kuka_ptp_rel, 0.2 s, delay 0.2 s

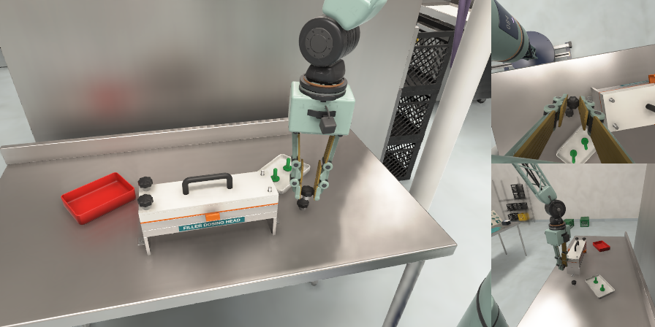R joints 48 19 133 2 28 -121, 379 -375 980, 1 1 -100, 95 -32 1, 30. Torso joints 80. Base. Camera 674 234 1505, -19 -80 -57, -97 23 1

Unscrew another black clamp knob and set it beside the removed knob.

PTP_REL {A1 0.40, A2 2.91, A3 1.63, A4 -0.23, A5 -4.42, A6 11.20}
GRIP(0.0)
